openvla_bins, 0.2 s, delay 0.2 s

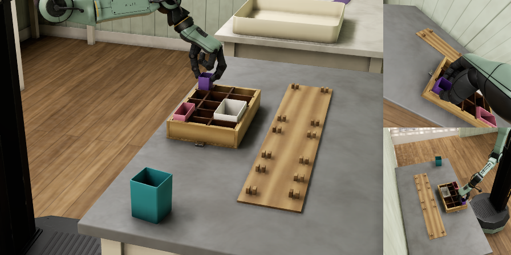R 48 -170 1904, -1 90 43, 96 14 -26, 33, tips 19 29 149, 31 81 150, 8 81 150, -14 51 68. Base. Camera 748, 2 -91 -42

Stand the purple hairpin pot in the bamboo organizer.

128 133 131 128 128 128 40 128 128 128 128 128 128 128 128 128 128 128 128 128 128 128
